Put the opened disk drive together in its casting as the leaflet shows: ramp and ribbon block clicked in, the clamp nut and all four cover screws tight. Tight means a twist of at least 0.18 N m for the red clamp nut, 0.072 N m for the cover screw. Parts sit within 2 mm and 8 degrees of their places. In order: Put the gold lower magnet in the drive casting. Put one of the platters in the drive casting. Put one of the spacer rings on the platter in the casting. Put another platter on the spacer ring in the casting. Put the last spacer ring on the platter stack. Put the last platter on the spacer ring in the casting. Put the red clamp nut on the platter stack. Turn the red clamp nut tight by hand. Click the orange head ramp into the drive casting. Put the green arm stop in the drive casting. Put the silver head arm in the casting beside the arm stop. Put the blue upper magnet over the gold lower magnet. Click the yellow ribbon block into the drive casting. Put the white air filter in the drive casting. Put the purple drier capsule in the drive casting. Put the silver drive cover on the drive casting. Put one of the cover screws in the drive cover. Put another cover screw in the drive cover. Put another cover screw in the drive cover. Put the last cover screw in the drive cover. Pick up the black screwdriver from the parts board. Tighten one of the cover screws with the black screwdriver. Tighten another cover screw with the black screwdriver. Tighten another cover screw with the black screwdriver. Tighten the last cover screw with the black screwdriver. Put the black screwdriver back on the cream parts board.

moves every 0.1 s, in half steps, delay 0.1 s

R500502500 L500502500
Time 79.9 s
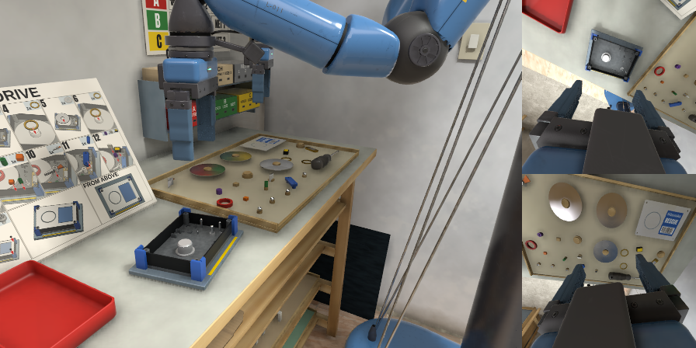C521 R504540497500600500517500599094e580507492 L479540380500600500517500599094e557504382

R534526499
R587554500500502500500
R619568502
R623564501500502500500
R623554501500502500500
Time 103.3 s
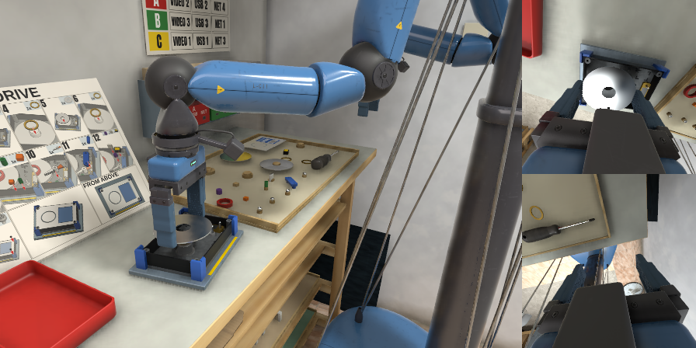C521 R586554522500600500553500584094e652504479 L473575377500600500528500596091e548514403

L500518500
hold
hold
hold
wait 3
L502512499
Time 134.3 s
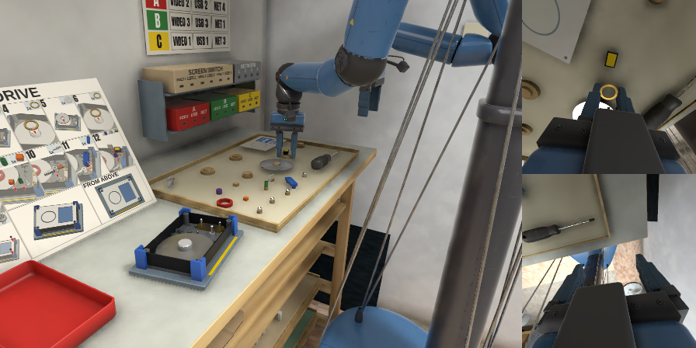C521 R586554522500600500553500584094e653504479 L524584506500600500598500482031e553512433

L482452453500486500500
L467476418498470501500
L457496394498462501500
L453506383499460498500
L451508379499458498500
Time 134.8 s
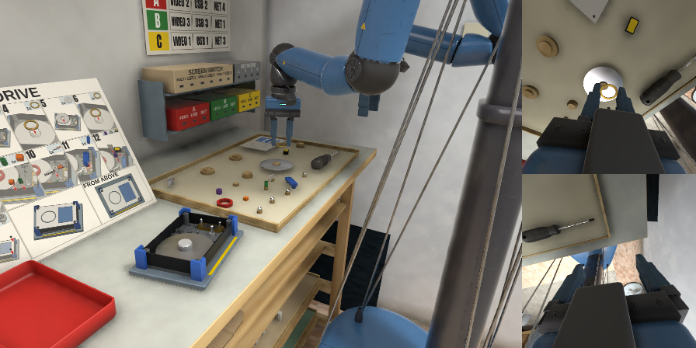C521 R586554522500600500553500585094e652504479 L517572491500600501600500500031e556515420

L451508379498458501500
L451510379498458501500
L451510379498458501500
L452508381498458501500
L451508379496458502500
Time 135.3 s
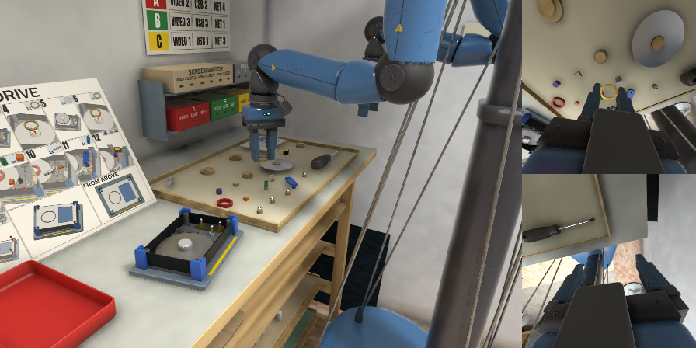C521 R586554522500600500553500584094e652504478 L505572458501600501592499538031e566515406

L451510379496460502500
L451510379498460501500
L451510379498458501500
L449508380498458501500
L449508380498458501500
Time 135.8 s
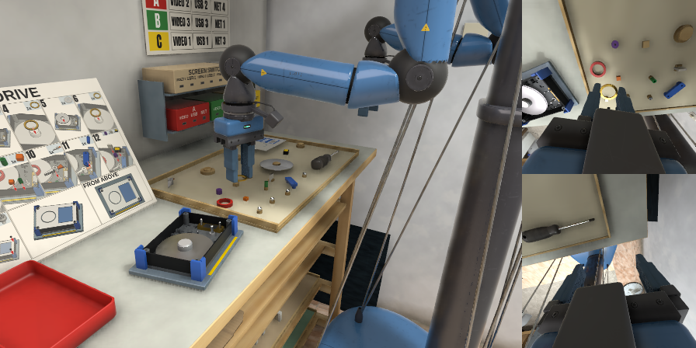C521 R586554522500600500553500584094e652504479 L492572425500600501571499570031e570515407

L450508377497458499500
L451510379497460499500
L453508383496460500500
L457508396496464502500
L465510415498470501500
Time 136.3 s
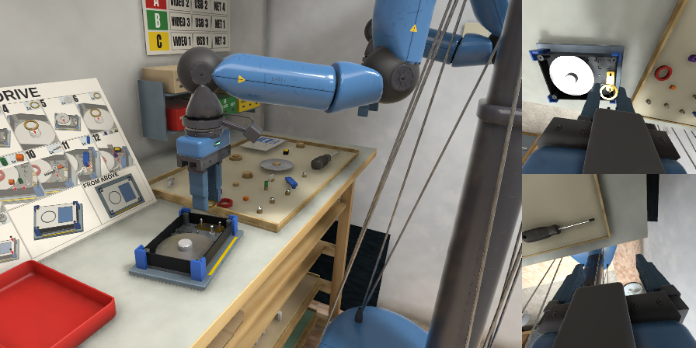C521 R586554522500600500553500584094e652504479 L479572393500600501539499592031e557515407

L475512439500478500500
L485514458498486501500
L493520477497492499500
L495524491
L498526496
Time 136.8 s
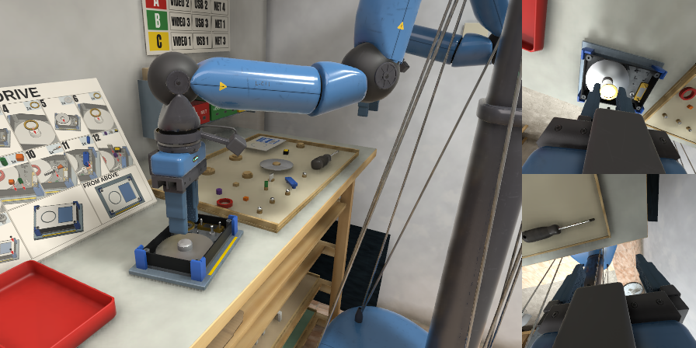C521 R586554522500600500553500585094e652504479 L473574377500600500522500598031e549514404

L500526500
L500518500
hold
hold
hold
hold
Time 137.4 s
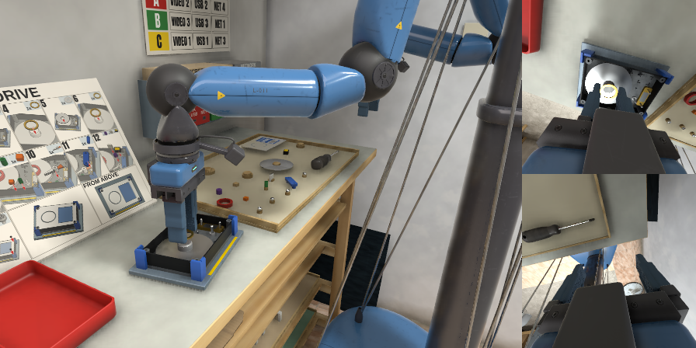C521 R586554522500600500553500585094e653504479 L473577377500600500522500598031e548514403

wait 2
L502512499
L502518499501500502500
L502520499
L500518500
L500514500
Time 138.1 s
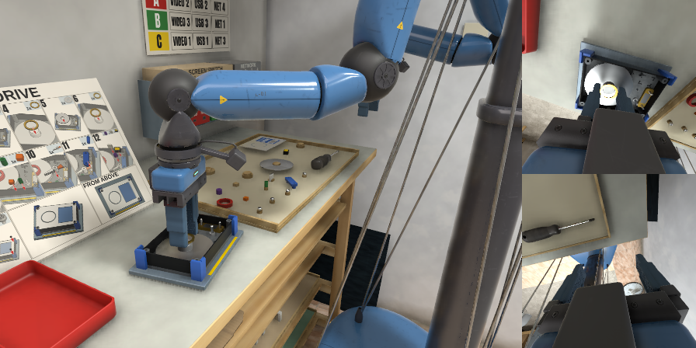C521 R586554522500600500553500585094e653504479 L473579377499600500522500598031e549514403

hold
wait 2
L500512500
L501516502
L500516500
L500516500
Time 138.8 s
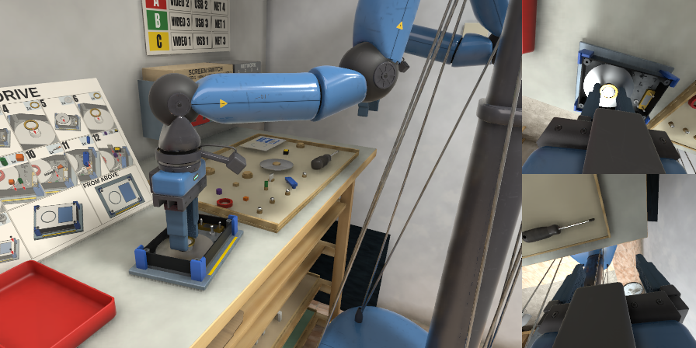C521 R586554522500600500553500585094e653504479 L473581377500600500522500598031e549514403

L500518500
L500516500
hold
L500508500500500500515
L500508500500500500505
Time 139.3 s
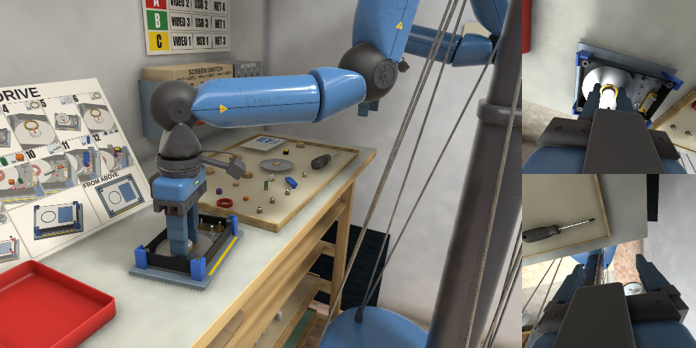C521 R586554522500600500553500585094e653504479 L473583377499600500522500598031e548514403

hold
hold
hold
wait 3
L500490500
L502472504500502500505
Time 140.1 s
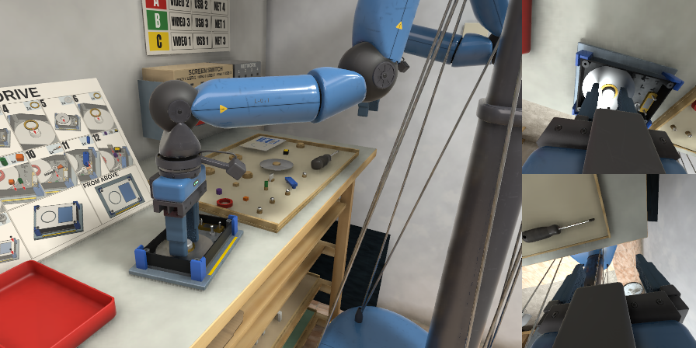C521 R586554522500600500553500585094e653504479 L473583377500600500522500598036e548514403

L509460522500508500500
L519458546500516500517
L532476580500528500500
L545498609502540499511
L550508623501546497500
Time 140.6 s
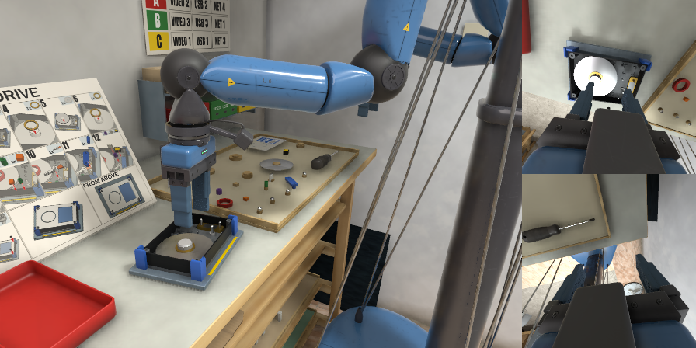C521 R586554522500600500553500584094e653504479 L477572387499600500534501594053e555515407

L551508625500546500511
L551508625502546499500
L551510625502546499512
L549510625502544499500
L549510625502544499506
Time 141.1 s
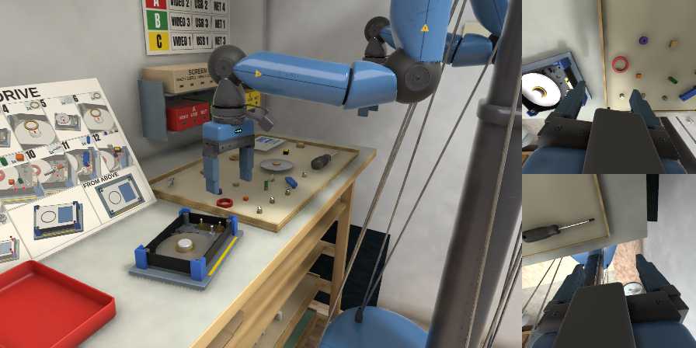C521 R586554522500600500553500585094e653504479 L490572421500600499570501571088e569515407

L551508625502546499500
L552508626502546499500
L550510627502546499500
L549510625502546499500
L550508623504544498500
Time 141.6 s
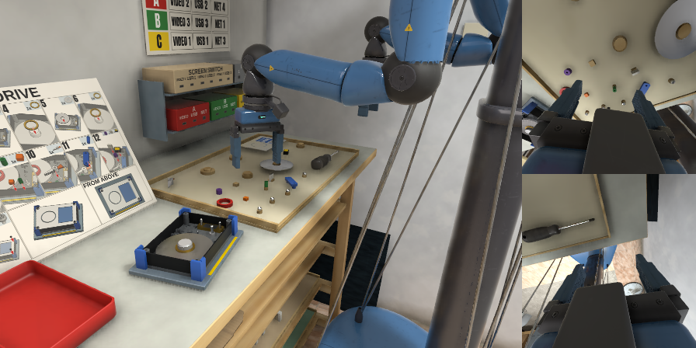C521 R586554522500600500553500585094e653504479 L503572455500600499593501536094e566515406

L546508616504542498500
L539510597502536499500
L530514575502528499500
L518522543502516499500
L506528517
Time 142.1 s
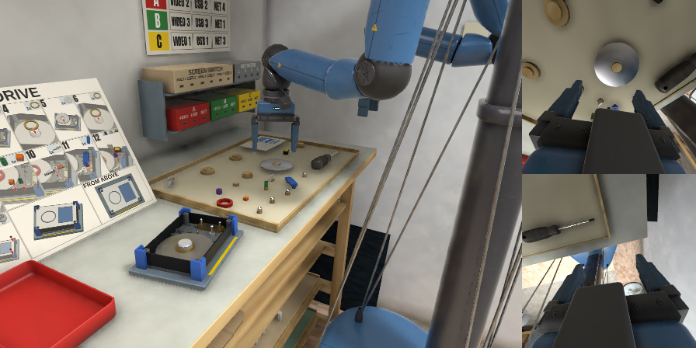C521 R586554522500600500553500585094e653504479 L514573483500600500600500501094e558515416

L502522504
hold
hold
hold
hold
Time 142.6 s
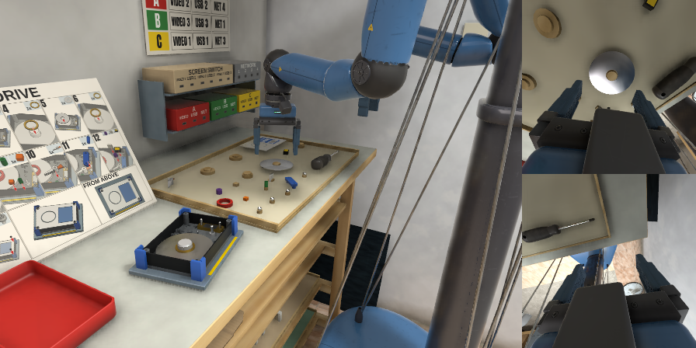C521 R586554522500600500553500584094e653504479 L515576485500600500600500499094e557515417

L502520508500514500500
L503532519500528500500
L504538521500532500500
L502536517500528500500
L503532510500518500500
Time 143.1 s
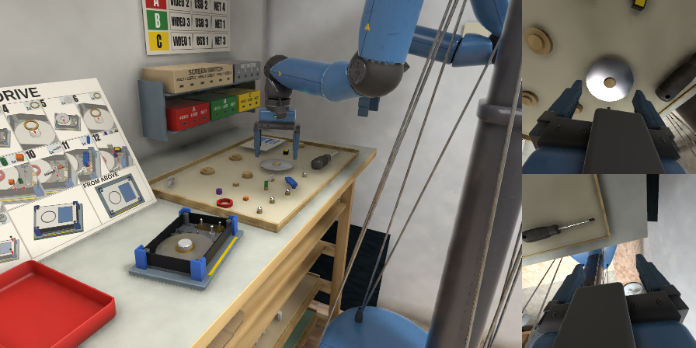C521 R586554522500600500553500584094e653504479 L516580488500600500598500483094e556515420

L500526504
L500524500
L500520500
L502516499
hold
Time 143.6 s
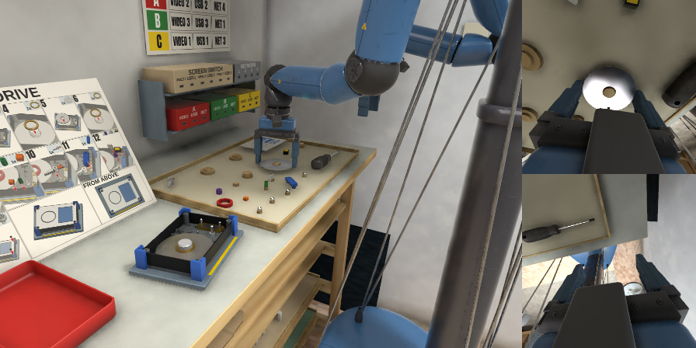C521 R586554522500600500553500585094e653504479 L516585489500600500597500475094e555514421

L500508500
hold
hold
hold
L500508500500500500485
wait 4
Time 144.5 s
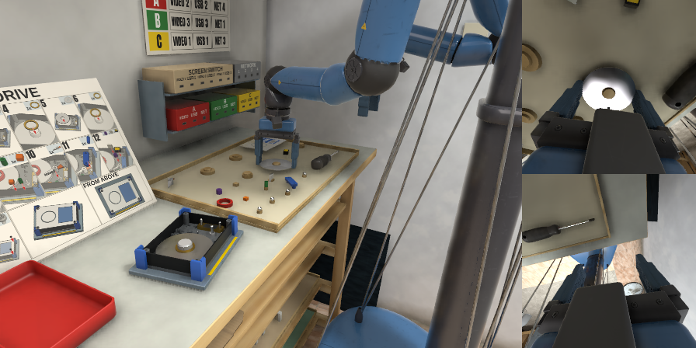C521 R586554522500600500553500585094e653504479 L516586489500600500597500475091e555514421

hold
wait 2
L500490500
L499470498
L496452488500496500500
L490442472500490500500
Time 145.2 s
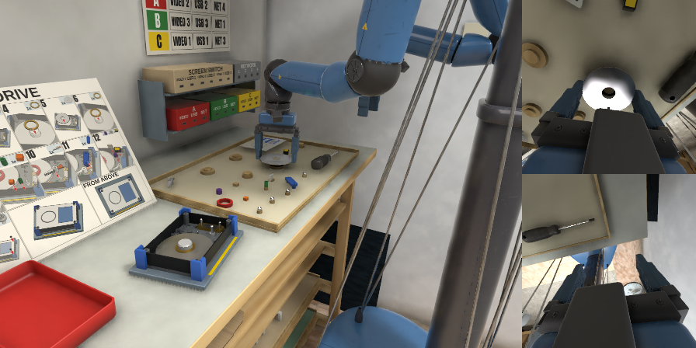C521 R586554522500600500553500584094e653504479 L516580489500600500597500475091e556514421

L476462436500476500500
L462490400499460498500
L454504380499452498500
L451508375498450501500
L451510375498450501500
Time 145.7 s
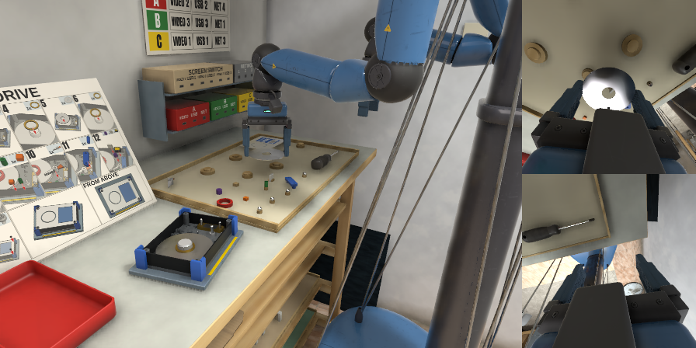C521 R586554522500600500553500585094e652504479 L507572466501600501600499506091e562515410

L451508375498450501500
L451508375496450502500
L451510375496452502500
L448510374498452501500
L450508373498450501500
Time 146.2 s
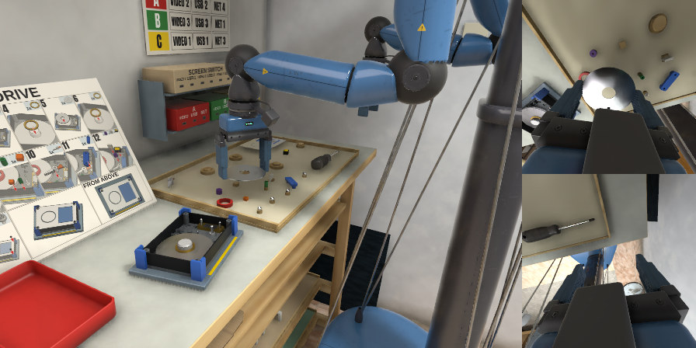C521 R586554522500600500553500584094e652504479 L494572432500600501586499550091e570515406

L450508373497450499500
L450510373496450500500
L450508373496450502500
L452508376498452501500
L456508388497456499500
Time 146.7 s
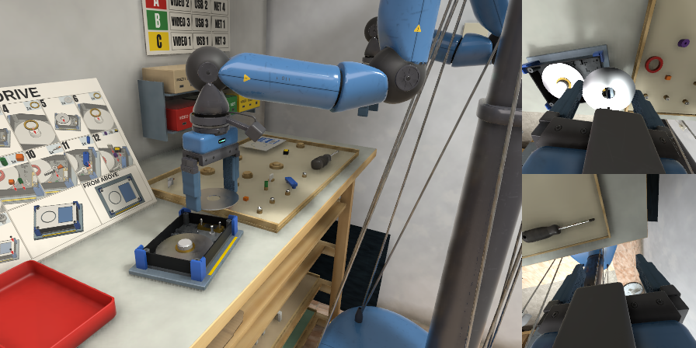C521 R586554522500600500553500585094e652504479 L481572398500600501554499584091e562516408

L462508405497462499500
L472512429498472501500
L482516453498480501500
L490520476
L494524489
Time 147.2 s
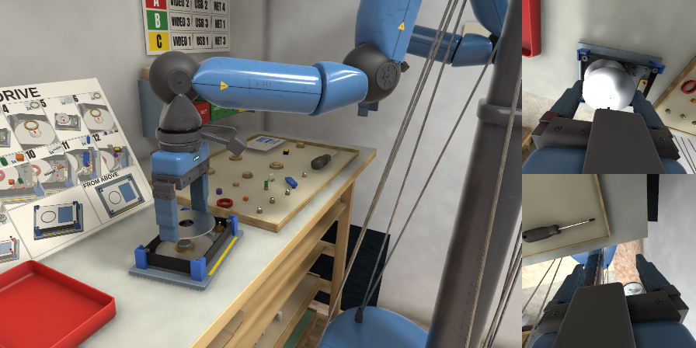C521 R586554522500600500553500585094e652504479 L474573378500600500529500596091e550514404

L498526496
L501524497500498500500
L500518500
hold
hold
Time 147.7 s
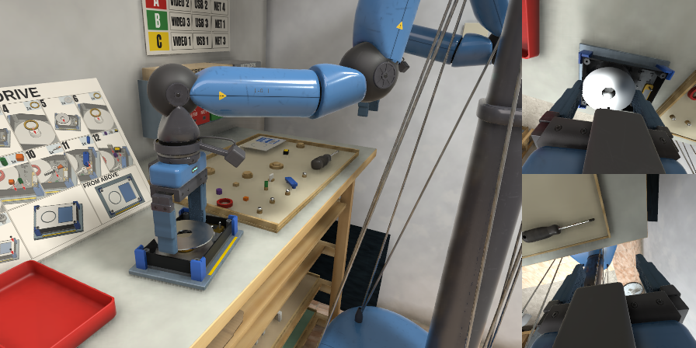C521 R586554522500600500553500585094e653504479 L473577377500600500528500596091e549514403

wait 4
L500512500
L499516498
L499516498
L498516501
hold
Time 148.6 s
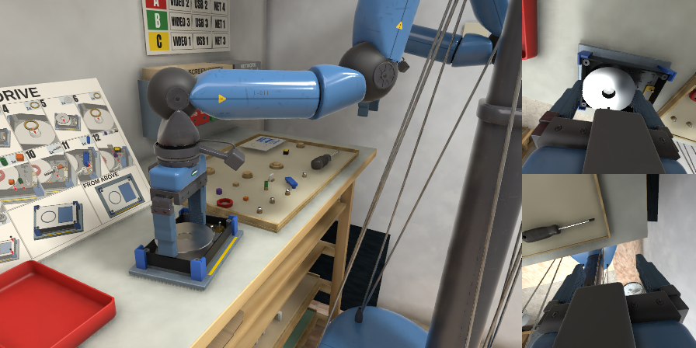C521 R586554522500600500553500585094e653504479 L473579377500600500528500596091e548514403

hold
hold
L502508499
L502510499
hold
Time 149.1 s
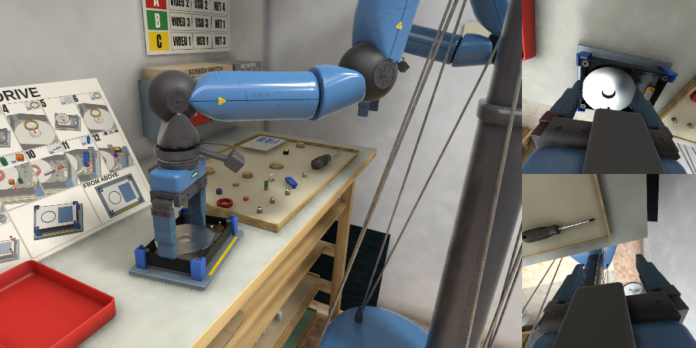C521 R586554522500600500553500585094e653504479 L473579377500600500528500596091e548514403

L500508500500502500514
hold
L500508500500500500500
hold
hold
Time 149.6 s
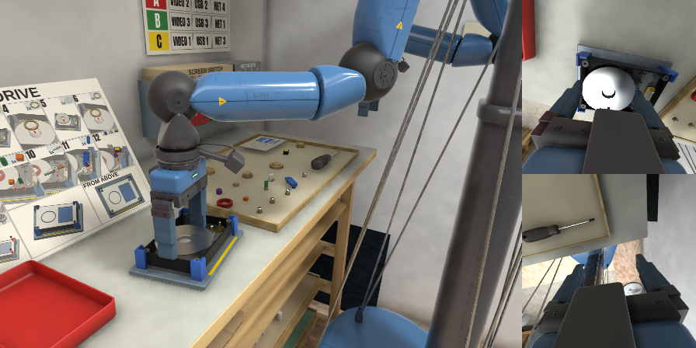C521 R586554522500600500553500585094e653504479 L473580377500600500529500596094e548514403

hold
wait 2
L500494500
L502480504500496500494
L507474526500482500500
L513474552500466500482
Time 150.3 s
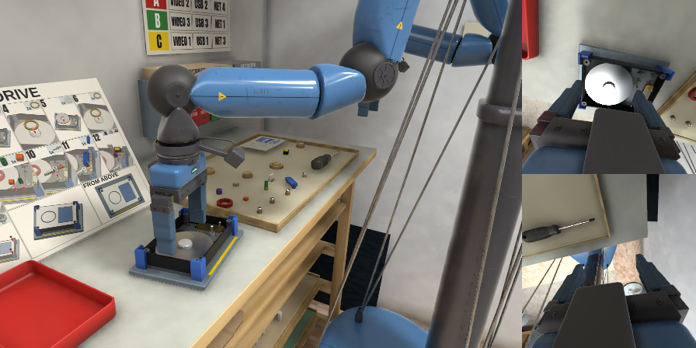C521 R586554522500600500553500585094e653504479 L473577377500600500528500596094e549514404

L520486582500446500500
L526500606502430499490
L528508616502422499500
L528510616500422500500
L525510609500426500500
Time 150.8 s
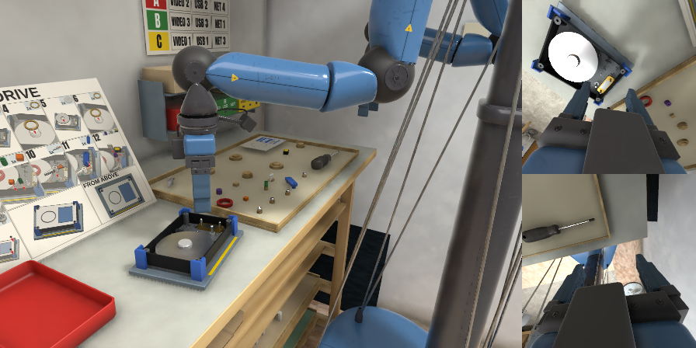C521 R586554522500600500553500584094e653504479 L479572400500600500475500597066e558515408

L522508599503432501500
L519512580503444501500
L514518558502460499500
L508524532502478499500
L501526511
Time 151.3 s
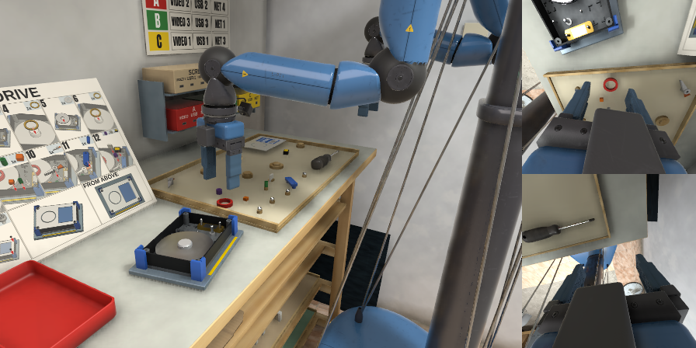C521 R586554522500600500553500585094e652504479 L484573424500600499426501568066e562516409

L501520502
L500512500
hold
hold
hold
L501522502500500500484
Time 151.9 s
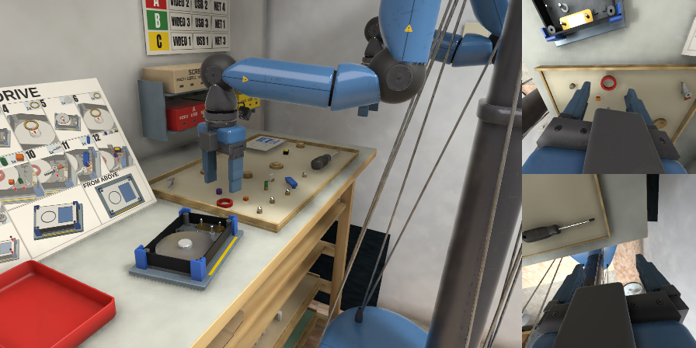C521 R586554522500600500553500584094e652504479 L484576426500600500424500565066e562516409

L504536503500500500480
L505540504
L505540504
L501536502
L500530500
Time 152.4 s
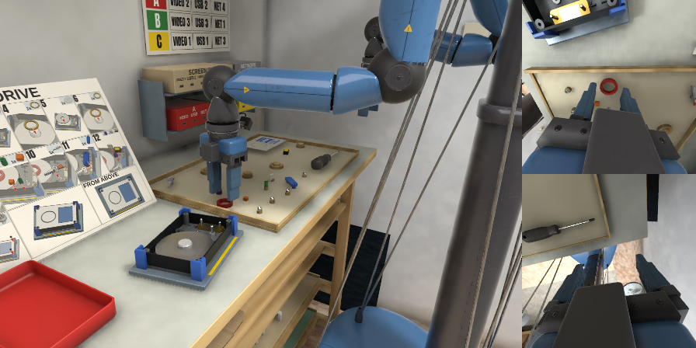C521 R586554522500600500553500584094e653504479 L485582427500600500424500565046e562516409

L500526500
L500522500
L500516500
hold
hold
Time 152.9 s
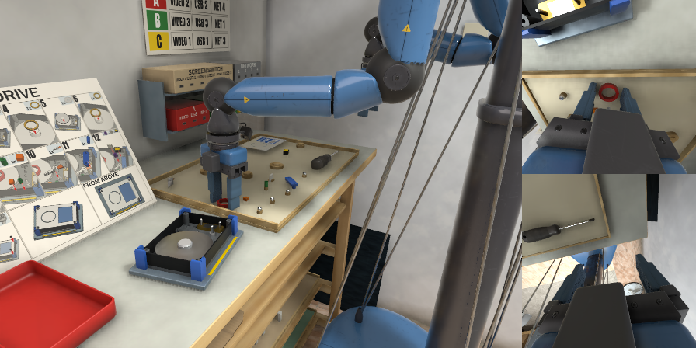C521 R586554522500600500553500585094e653504479 L485587427500600500424500565046e562516409

L500508500500500500478
hold
hold
hold
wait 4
L500490500
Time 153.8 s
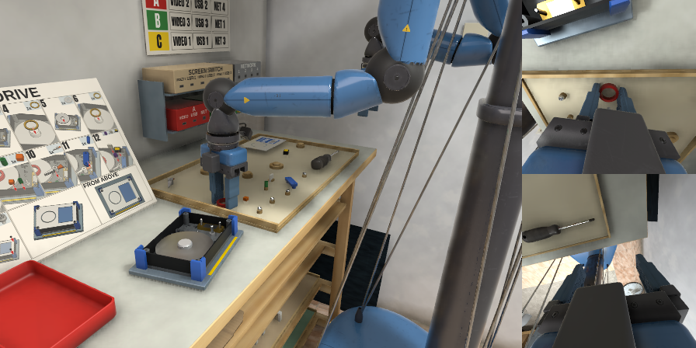C521 R586554522500600500553500585094e653504479 L485587427500600500424500565034e562516409

L502470499
L501450493
L496440484500492500500
L491456469500460500500
L487480453500428500500
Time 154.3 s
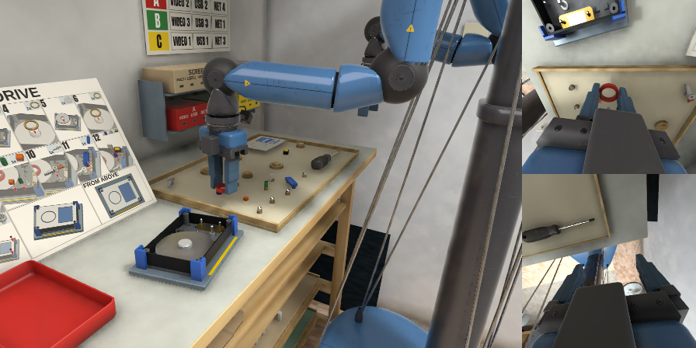C521 R586554522500600500553500585094e652504479 L485576425500600500423500564034e563516408

L485498440500414500500
L483506432500412500500
L482508430500412500500
L482508430497412499500
L483508432497412499500
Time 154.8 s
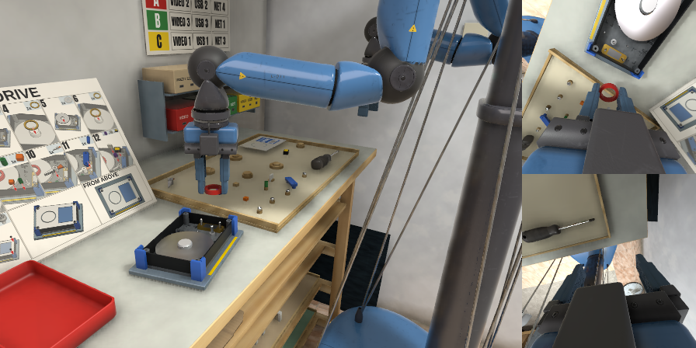C521 R586554522500600500553500585094e652504479 L481572409500600501400500491034e561515409

L483506432498410501500
L483508432498410501500
L482508430500412500500
L483508432500412500500
L484506434498416501500
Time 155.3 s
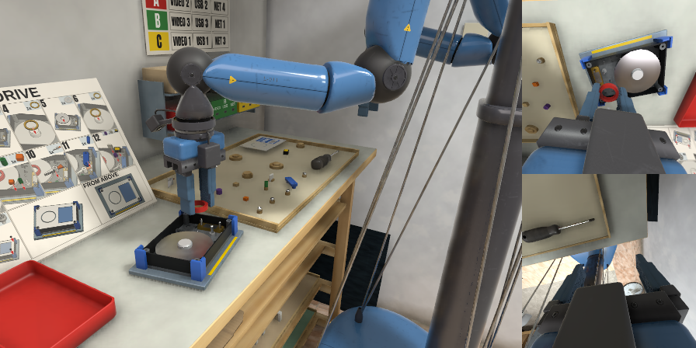C521 R586554522500600500553500584094e652504479 L476572390500600500441500419034e554515407

L489510449497430499500
L492512466500448500500
L494518480500472500500
L496522488
L500524496498498501500
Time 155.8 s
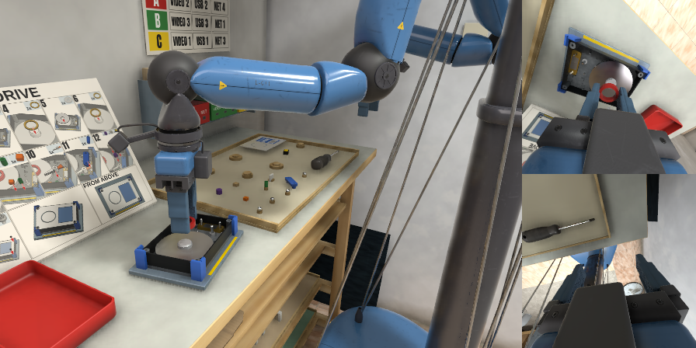C521 R586554522500600500553500585094e652504479 L473573378500600500494500400034e549514404

L502524499
L501518502
L500512500
L500508500
hold
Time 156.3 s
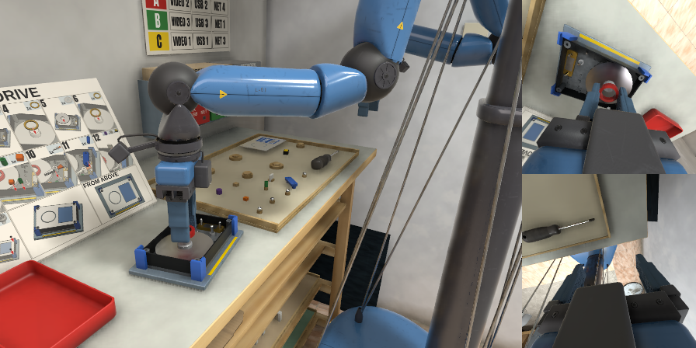C521 R586554522500600500553500585094e653504479 L473577377500600500495500400034e549514404

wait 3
L500512500
L499516498
L499518498502500499500
L500518500
hold
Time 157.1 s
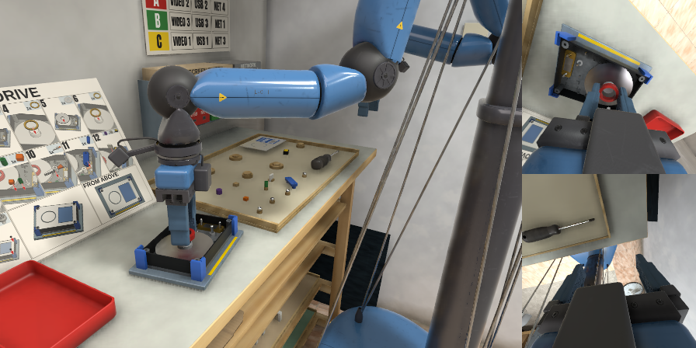C521 R586554522500600500553500585094e653504479 L473578377500600500495500400034e548514403

hold
hold
L500510500
L500514500
L498516501
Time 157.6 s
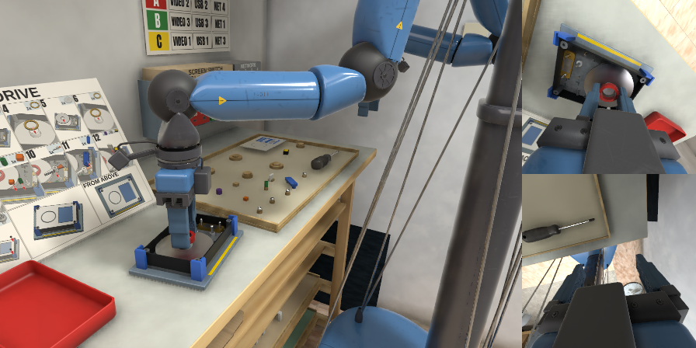C521 R586554522500600500553500585094e653504479 L473579377500600500495500400034e548514403

L498516501
L500514500
L500512500
hold
hold
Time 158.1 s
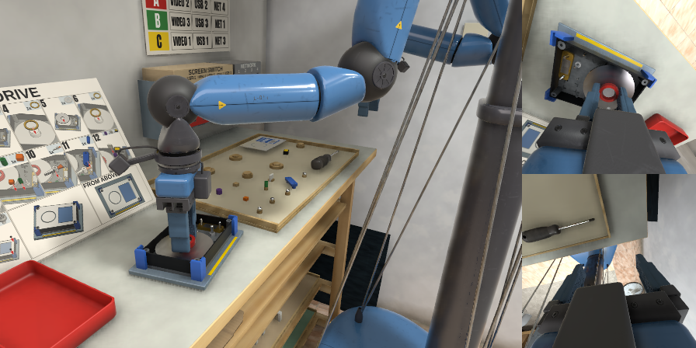C521 R586554522500600500553500585094e653504479 L473581377500600500495500400034e548514403

hold
L499506498500524500500
L498506501500552500500
L498506501500580500500
L498506501500600500500
L498506501500610500500
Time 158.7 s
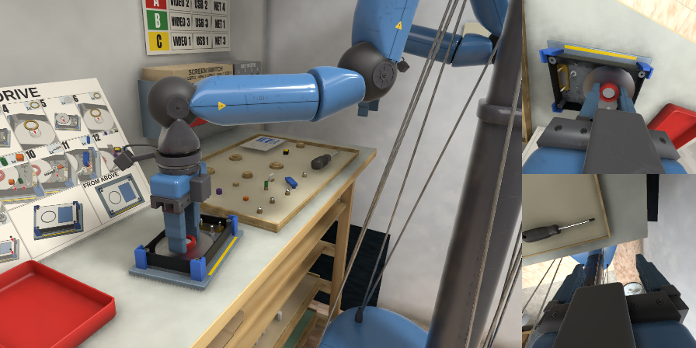C521 R586554522500600500553500585094e652504479 L473581377501600500460500408034e548514403

L498506501500612500500
L498506501500612500500
L501506502501610502500
L501506502501610502500
L501506502500612500500
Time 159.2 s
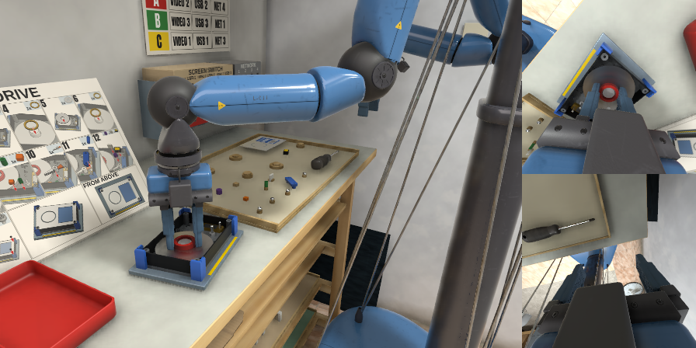C521 R586554522500600500553500585094e653504479 L473581377500600500401500489034e548514403

L501506502500612500500
L501506502500612500500
L501506502500612500500
L503506501500610500500
L503506501500610500500
